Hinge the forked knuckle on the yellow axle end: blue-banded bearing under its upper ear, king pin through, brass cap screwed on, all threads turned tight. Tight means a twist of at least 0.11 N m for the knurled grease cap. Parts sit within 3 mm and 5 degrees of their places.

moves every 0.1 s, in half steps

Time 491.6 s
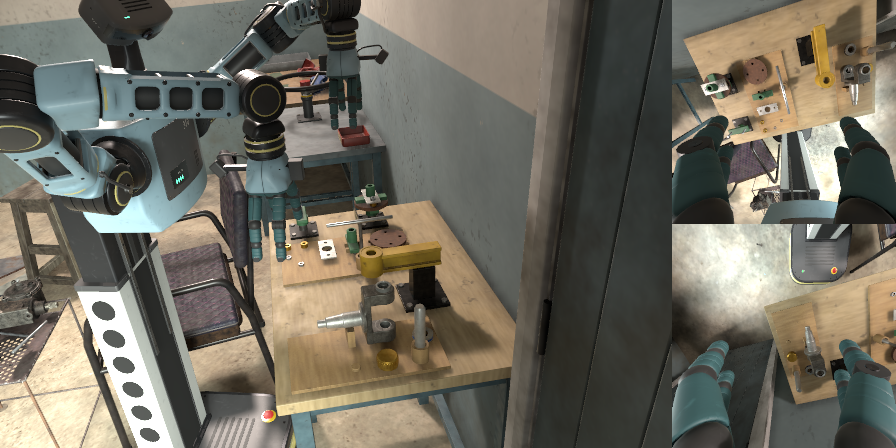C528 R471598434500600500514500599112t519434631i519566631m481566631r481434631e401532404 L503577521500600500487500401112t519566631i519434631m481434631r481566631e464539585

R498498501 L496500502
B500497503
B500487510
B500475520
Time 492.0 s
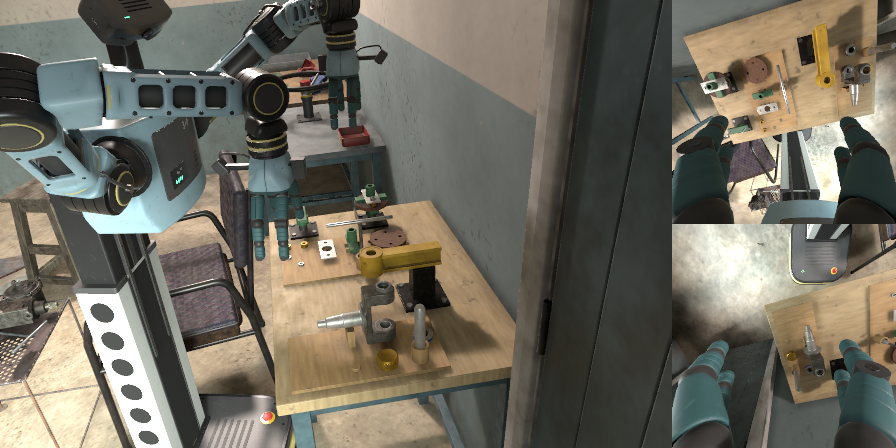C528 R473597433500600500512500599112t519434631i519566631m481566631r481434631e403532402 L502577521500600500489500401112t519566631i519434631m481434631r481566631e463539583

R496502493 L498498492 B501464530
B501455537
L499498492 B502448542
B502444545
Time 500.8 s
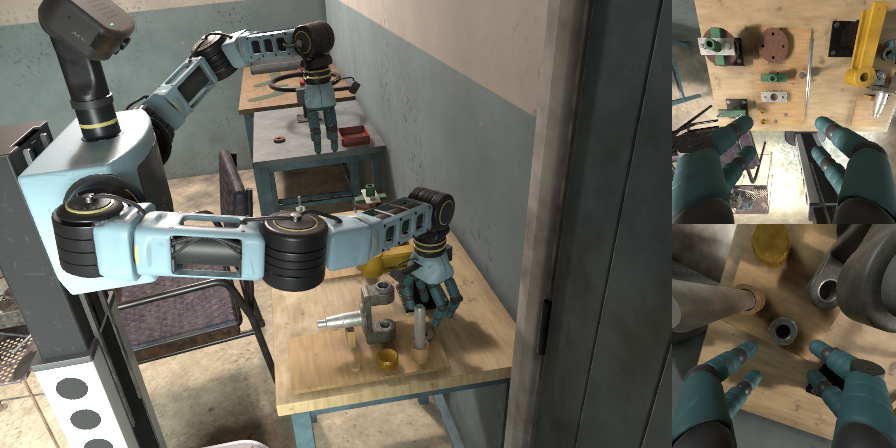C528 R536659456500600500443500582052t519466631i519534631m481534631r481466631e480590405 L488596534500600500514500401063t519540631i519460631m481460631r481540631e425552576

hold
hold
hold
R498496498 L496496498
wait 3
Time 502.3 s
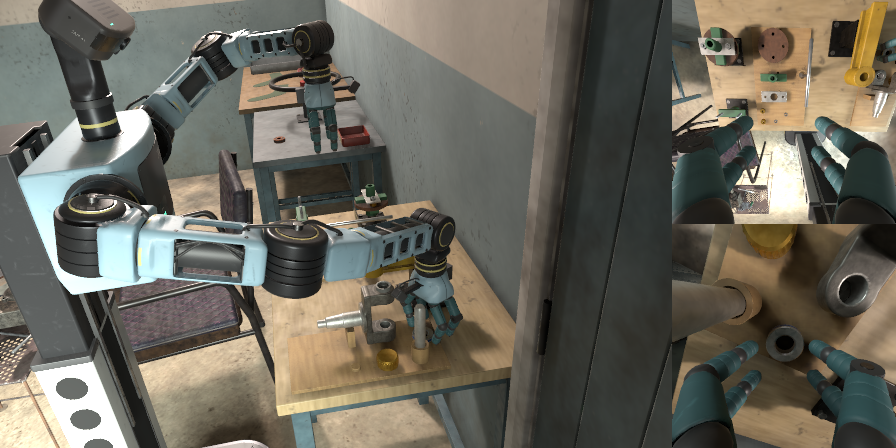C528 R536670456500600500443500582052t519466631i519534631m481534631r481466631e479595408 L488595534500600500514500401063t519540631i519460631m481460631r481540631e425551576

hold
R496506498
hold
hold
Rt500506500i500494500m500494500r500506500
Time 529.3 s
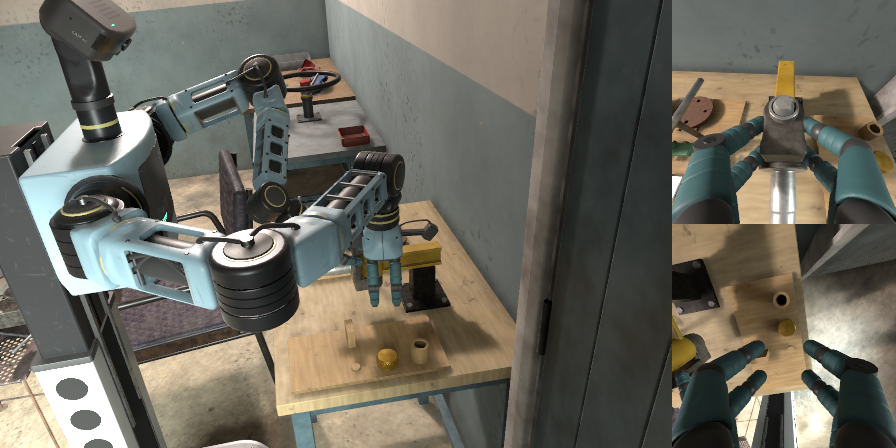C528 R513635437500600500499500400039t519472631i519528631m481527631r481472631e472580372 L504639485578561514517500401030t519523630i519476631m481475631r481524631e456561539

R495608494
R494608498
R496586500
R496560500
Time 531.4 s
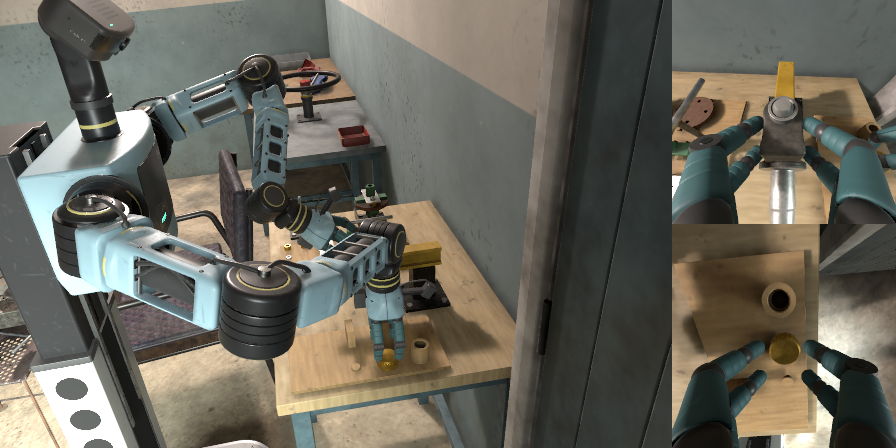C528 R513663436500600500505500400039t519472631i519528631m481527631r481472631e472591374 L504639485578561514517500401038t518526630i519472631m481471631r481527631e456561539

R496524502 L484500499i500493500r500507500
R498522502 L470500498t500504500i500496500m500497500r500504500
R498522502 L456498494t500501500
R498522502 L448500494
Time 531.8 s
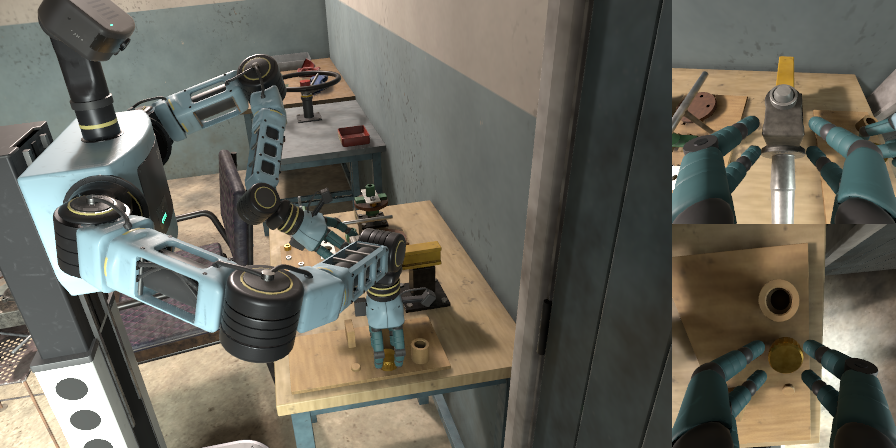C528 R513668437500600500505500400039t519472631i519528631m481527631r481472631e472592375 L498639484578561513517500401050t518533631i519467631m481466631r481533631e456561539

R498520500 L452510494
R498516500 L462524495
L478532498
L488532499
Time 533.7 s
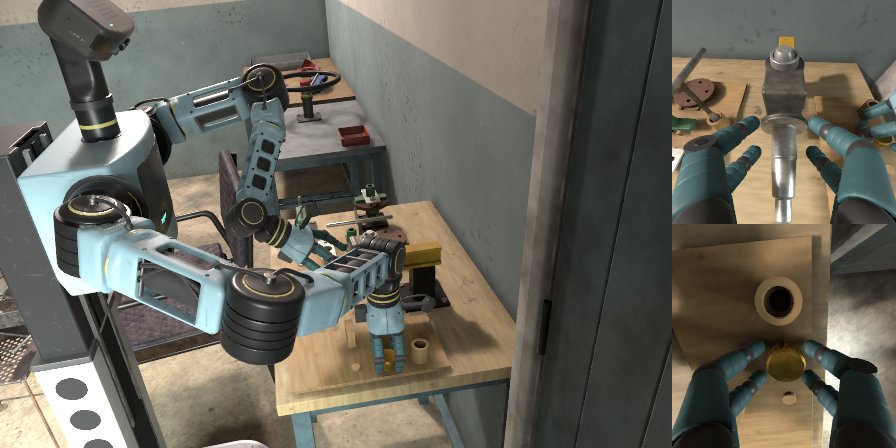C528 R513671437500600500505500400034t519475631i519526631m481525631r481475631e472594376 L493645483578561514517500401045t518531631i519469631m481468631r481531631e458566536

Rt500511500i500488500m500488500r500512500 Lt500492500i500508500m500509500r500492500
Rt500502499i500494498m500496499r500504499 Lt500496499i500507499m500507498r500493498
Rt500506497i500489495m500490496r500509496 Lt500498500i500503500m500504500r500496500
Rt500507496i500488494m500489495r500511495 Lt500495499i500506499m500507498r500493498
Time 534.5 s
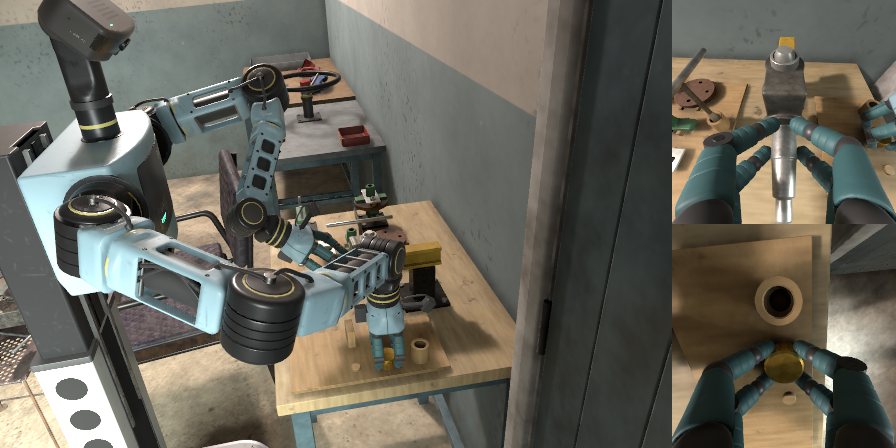C528 R513671437500600500505500400018t519483630i519517630m481517630r481483630e472594376 L493645483578561514517500401010t518514629i519488628m481479631r481521631e458566536

R498454500 Lt500508503i500489504
R498430500e501468490 Lt500503501i500495502m500502500r500498500
R498406502500492500500i500489496m500490496r500510496e501456488 Li500499500
R498388502500474500500t500508497i500488495m500488495r500512495 Lt500499500r500497500
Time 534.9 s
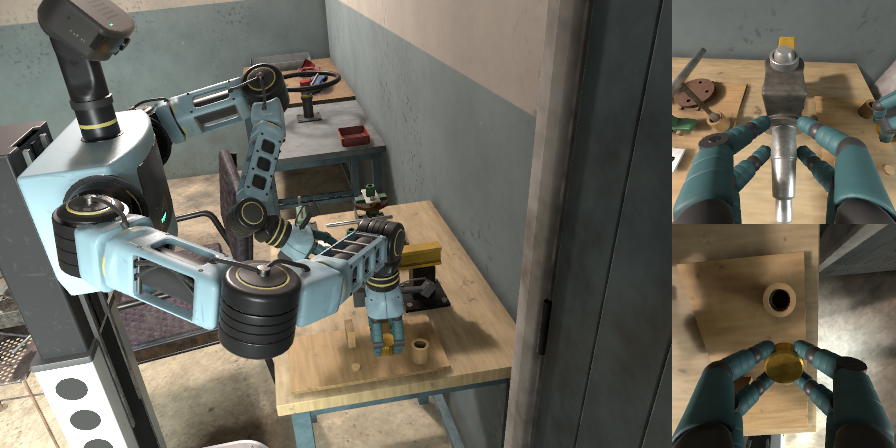C528 R513660437501600500506500400018t519483630i519517630m481517630r481483630e471589374 L493645483578561514517500401026t518521632i519479632m481478631r481522631e458565536

R498376502500448500500t500509497i500486495m500486495r500514495 Lm500503500
R498372502500422502500i500485494m500486494r500515494
R498372502500406502500 Lr500496500
R498372504500396502500r500514494 Lm500504500r500496499
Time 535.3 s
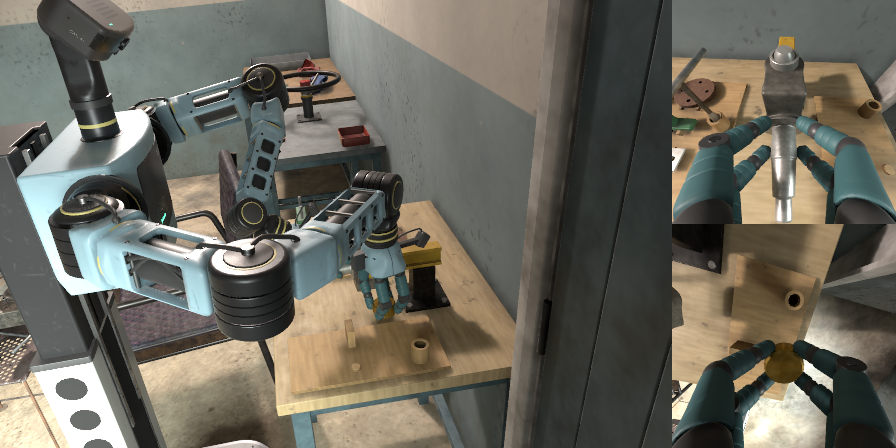C528 R513638437500600500545500411017t519484630i519517630m481517630r481484630e471580372 L493645483578561514517500401025t518520632i519479631m481478632r481522632e458565536

R499382512500396500500 Lm500504499
R498396528500398500500
R496418548498402500500
R494440570498406500500 Lm500505499r500495499
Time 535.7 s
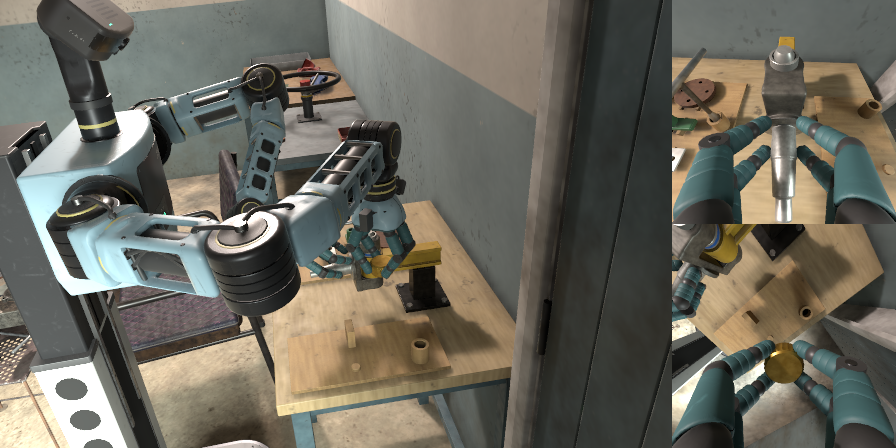C528 R512619441500600501589500455017t519484630i519517630m481517630r481484630e473574376 L493645483578561514517500401025t518520632i519479631m481479632r481521632e458565536

R493464592498410500500 Lm500505498r500495498
R489484611500412500500
R488496623500414500500
R488500627500416500500
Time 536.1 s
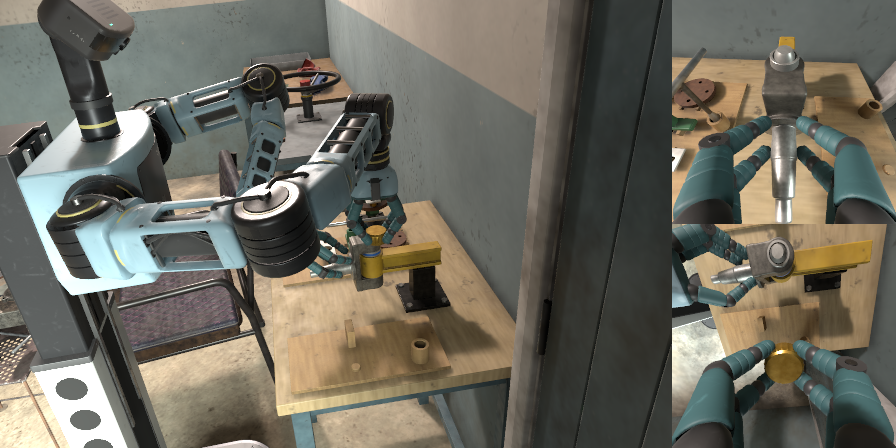C528 R512614456500600500600500502017t519484630i519517630m481517630r481484630e478572391 L493645483578561514517500401025t518520632i519479631m481479631r481521631e458565536

R488502625500420500500 Lm500505499
R488502617502424500500 Lm500506499r500494499
R492502600502436498500
R494502574502452498500 Lr500494499
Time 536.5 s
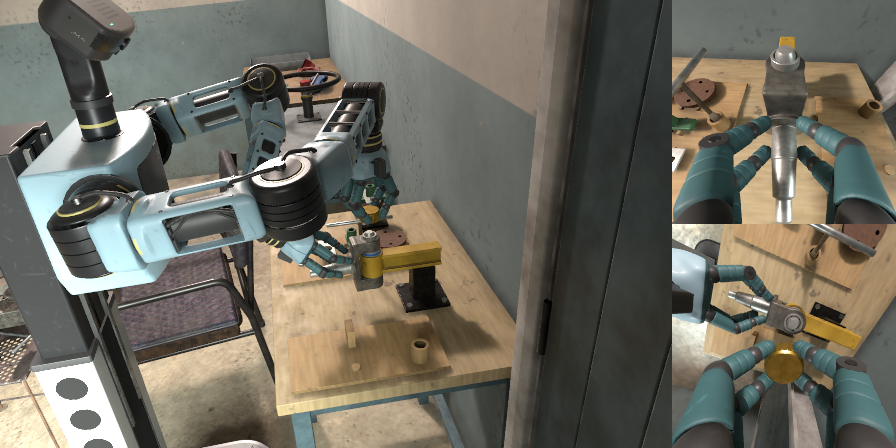C528 R510615480499600499585501553017t519484630i519517630m481517630r481484630e480571411 L493645483578561514517500401025t518520632i519479631m481479631r481522631e458565536

R494500546502470498500 Lr500493498
R496500522
Lm500506498
Lr500492498
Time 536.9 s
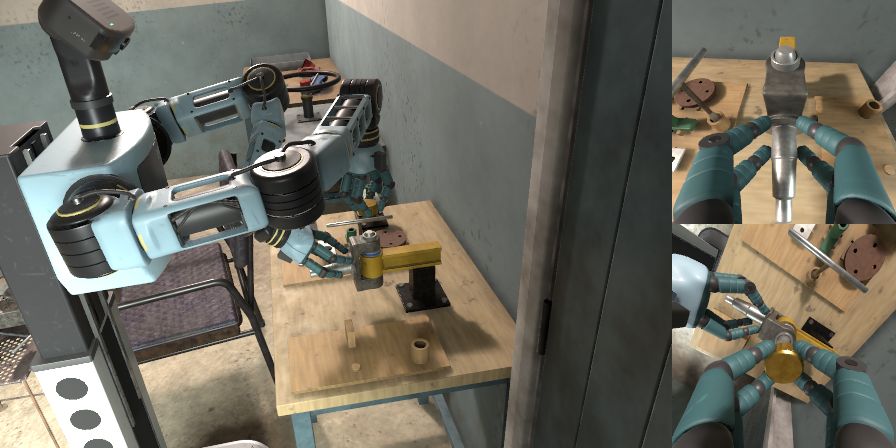C528 R510615486500600500577500564017t519484630i519517630m481517630r481484630e479571416 L493645483578561514517500401025t518520632i519479631m481479631r481521631e458565536

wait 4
R498498498 Lr500492497
Lr500491497
hold
Lm500507498
hold
hold
R496514500500500498500t499509497i501486495m501486495r501514494
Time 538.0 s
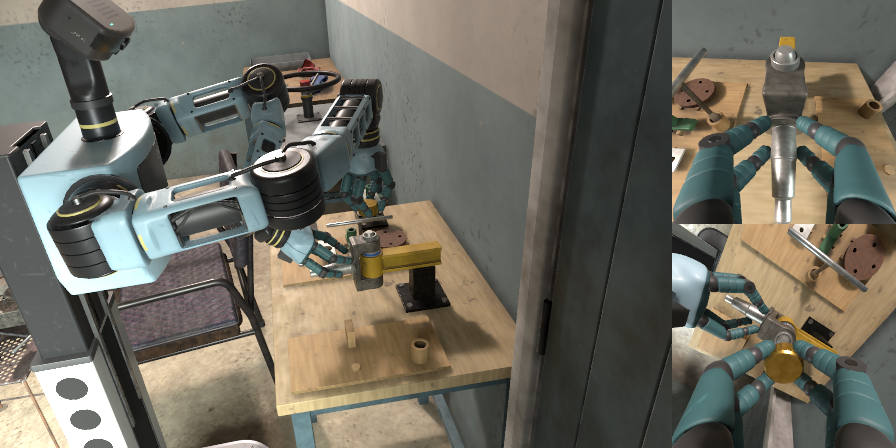C528 R510615486500600500577500564017t519484630i519517630m481517630r481484630e479571416 L493645483578561514517500401025t518520632i519479631m481479631r481521631e458565536

R494530500 Lm500508498
R494544500500500496500i501486495m501486495r501514494 Lr500491498
R494550500500500494500i501485494m501486494r501514494
R494544500i501485494m501485494r501514494
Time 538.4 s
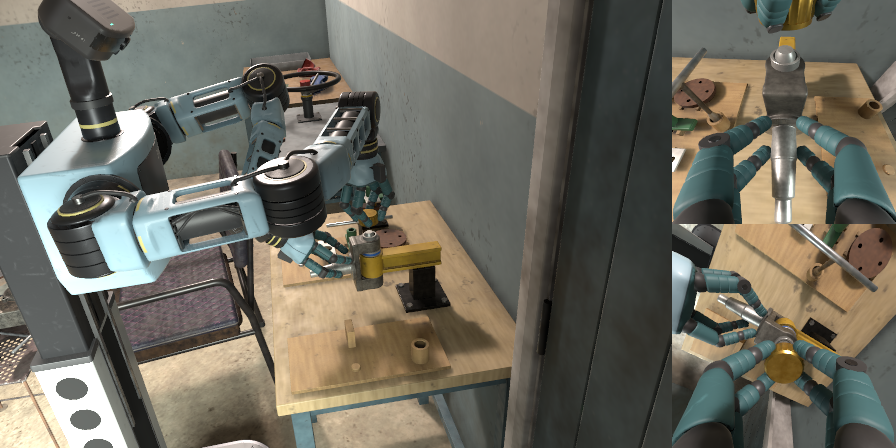C528 R509622486502600500577498564017t519484630i519517630m481517630r481484630e480574415 L493645483578561514517500401025t518520632i519479631m481479631r481521631e458565536

R496534500i501485494m501485494r501514494
R496526500i501485494m501485494r501514494
R496524500i501485494m501485494r501514494 Lr500490498
Ri501485494m501485494r501514494 Lr500490497
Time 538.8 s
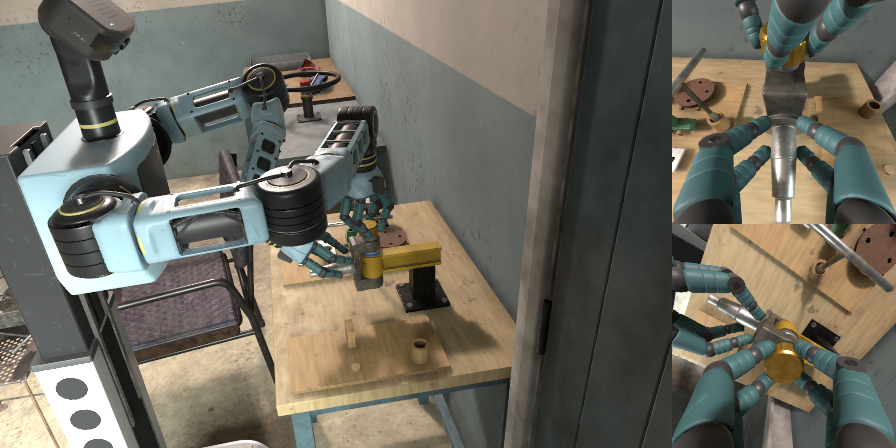C528 R509628486503600500577498564017t519484630i519517630m481517630r481484630e480577414 L493645483578561514517500401025t518520632i519479631m481479631r481521631e458565536

R498506500i501485494m501485494r501514494 Lm500509498
Ri501485495m501486495r501514495
Ri501486495m501486495r501514495 Lm500509497
Ri501486495m501486495r501514495
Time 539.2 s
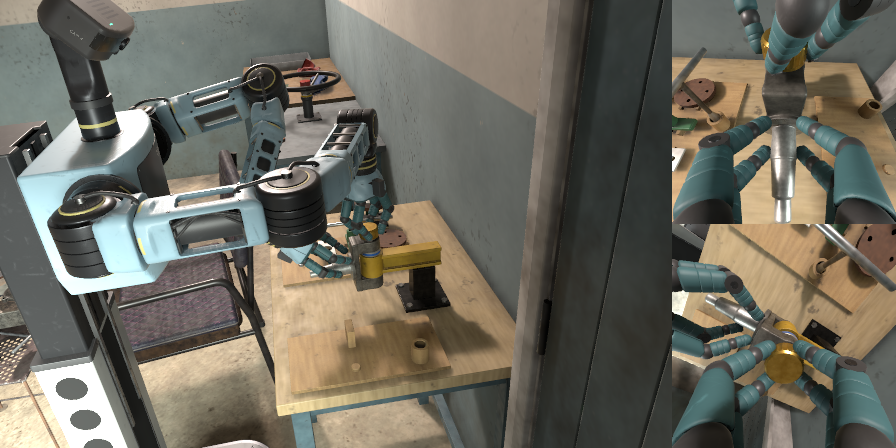C528 R509629486503600500577497564016t519484630i519517630m481517630r481484630e480577414 L493645483578561514517500401025t518520632i519479631m481479631r481520631e458565536

Ri501486494m501485494r501514494
R496498500500506500500i501486494m501485494r501514494 Lm500510497
R496500500502544500500i501486494m501485494r501514494
R498500500502588500500i501486495m501485494r501514495
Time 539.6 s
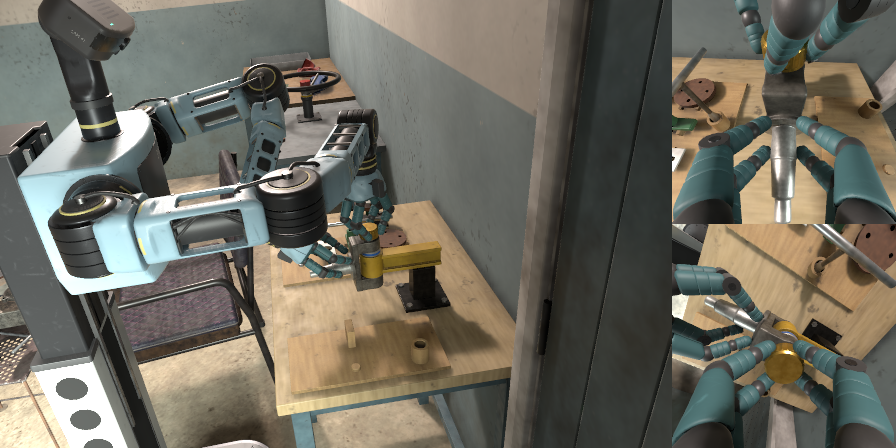C528 R509629486503600500582497557016t519484630i519517630m481517630r481484630e480577414 L493645483578561514517500401025t518520632i519479631m481479631r481520631e458565536

R498500500504618500500i501486495m501485494r501514495
R496500500504628500500i501486495m501485494r501514495
R496500500504630500500i502486495m501485494r501514494
R498500500504632500500i502486495m501485494r502514494
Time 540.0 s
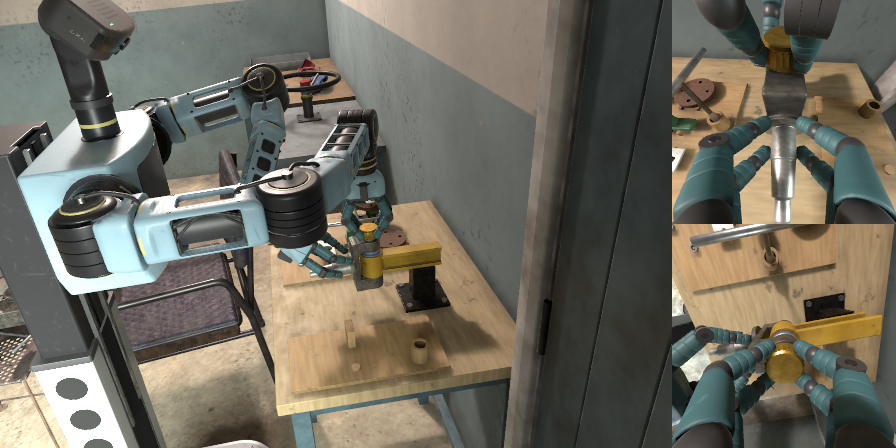C528 R509629486503600500599497486016t519484630i519517630m481517630r481484630e480578414 L493645483578561514517500401025t518520632i519479631m481479631r481520631e458565536

R498500500504632500500i502486494m502485494r502514494 Lm500511497
R496500500504632500500i502486494m502485494r502514494
R496500500504630500500i502486494m502485494r502514494
R496500500504630500500i502486495m502485494r502514494
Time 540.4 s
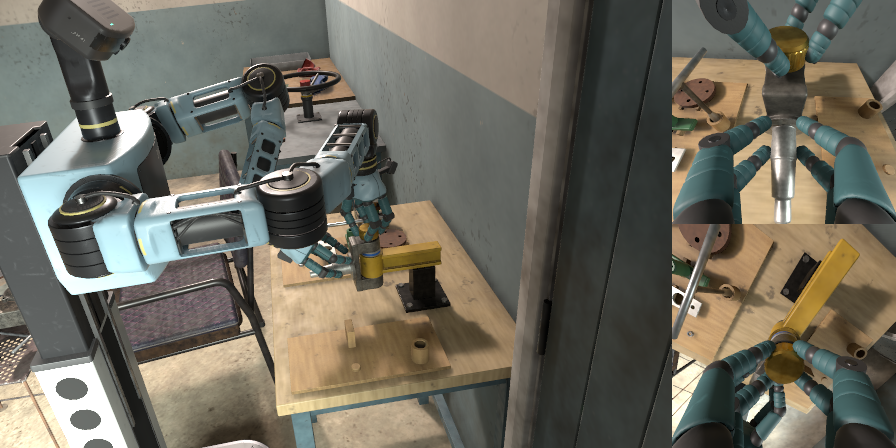C528 R509629486503600500558499418016t519484630i519517630m481517630r481484630e480578414 L493645483578561514517500401025t518520632i519479631m481479631r481521631e458565536

R496500498504630500500i502486495m502485494r502514495 Lr500490497
R496500498504632500500i502486495m502485494r502514495 Lr500490496
R496500500504632500500i502486495m502485494r502514495
R496500500504632500500t499508497i502486495m502485494r502514494
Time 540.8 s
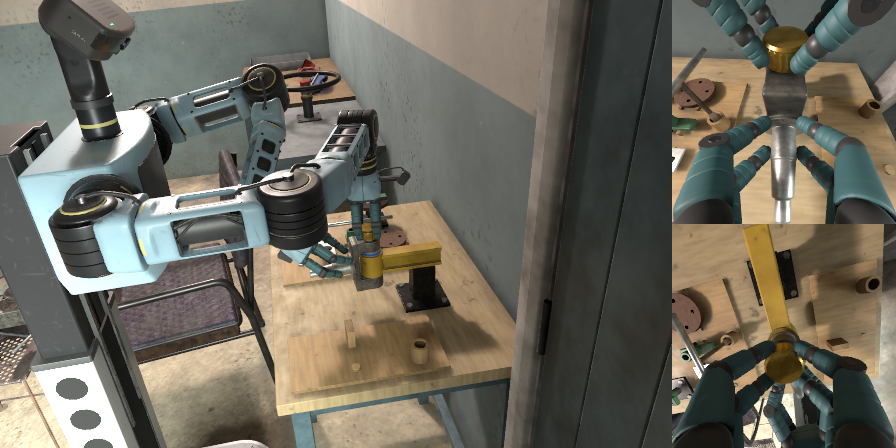C528 R509629486503600501481501402016t519484630i519517630m481517630r481484630e480578414 L493645483578561514517500401025t518520632i519479631m481479631r481521631e458565536

R496502500504632500500i502486495m502485494r502514494 Lm500512497
R496502500504632500500i502486495m502485494r502514494 Lr500489497
R496500500504630500500i502486495m502485494r502514494 Lt500500499m500512496
R496500500504630500500i502486495m502485494r502514494
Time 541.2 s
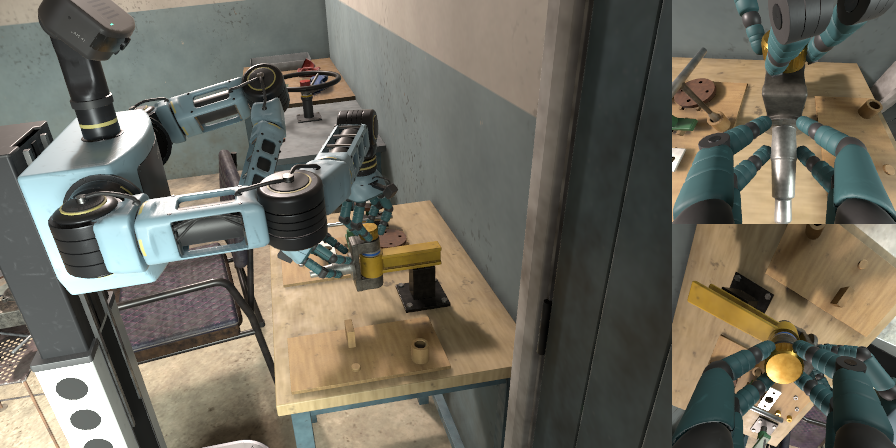C528 R509629486504600501416503447016t519484630i519516630m481517630r481484630e480578414 L493645483578561514517500401025t518520631i519479631m481479631r481521631e458565536

R496500500504630500500i502487495m502485494r502514494
R496500500504632500500i502487495m502485494r502514494
R496500500504632502500i502487495m502485494r502514494
R496500500506632502500i502487495m502485494r502514494
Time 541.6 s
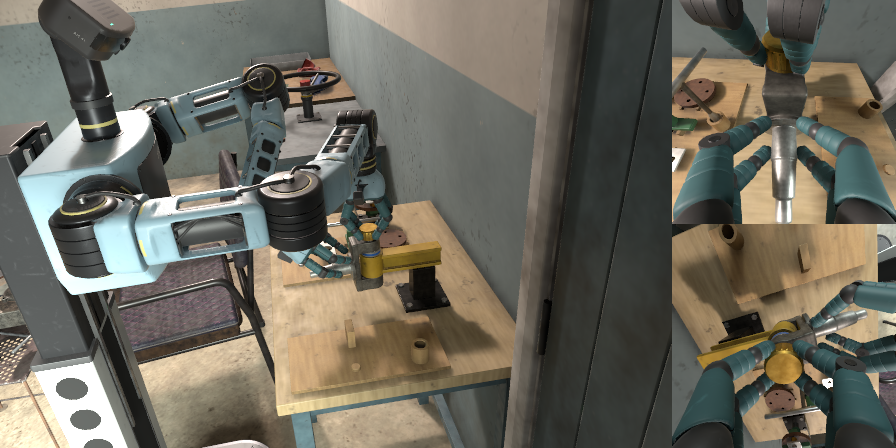C528 R509629486504600500401504514016t519484630i519516630m481517630r481484630e480579414 L493645483578561514517500401025t518520631i519479631m481480631r481521631e458565536

R496500500506630500500i502487495m502485494r502514494
R496500500504630500500i502487495m502485494r502514494 Lr500488497
R498500500504632500500i502487495m502485494r502514494
R498500500504624500500i502487495m502485494r502515494
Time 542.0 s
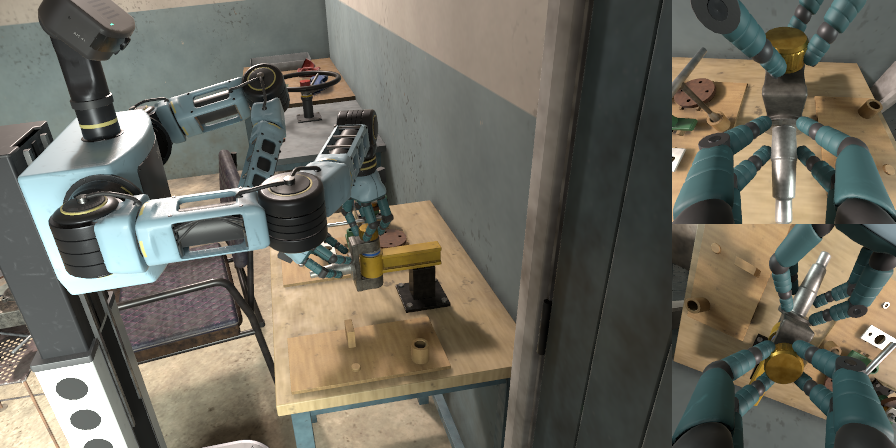C528 R509629486503600500451502587016t519484630i519516630m481517630r481484630e480579414 L493645483578561514517500401025t518520631i519479631m481480631r481521631e458565536

R496500500504586500500i502487495m502485494r502514494
R496500500502544500500i502487495m502485494r502514494 Lr500487496
Ri502487495m502485494r502514494
Ri502487495m502485494r502514494
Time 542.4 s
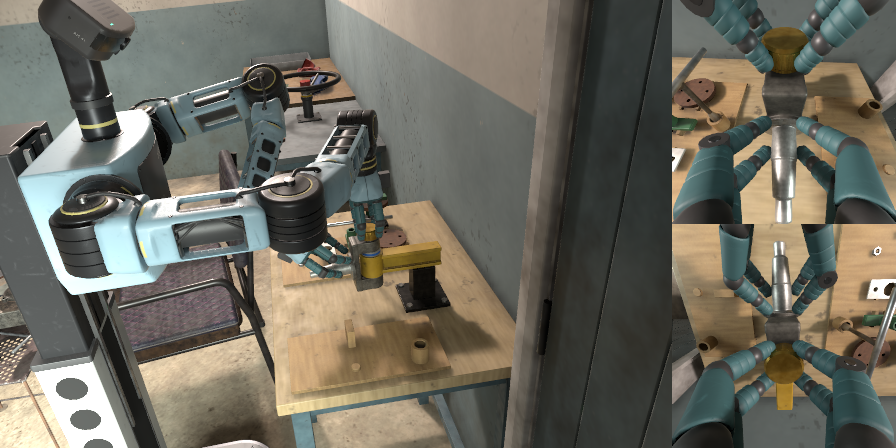C528 R509629486503600500488500599016t519484630i519516630m481517630r481484630e480580414 L493645483578561514517500401025t518520631i519479631m481480631r481521631e458565536

Ri502487495m502485494r502514494
R498500500500498500500t499506498i501490497m501489496r501511496
R498500500500492500500t500502499i500497499m500496499r500504499
R496500500500480500500t500499500i500501500m500501500r500499500
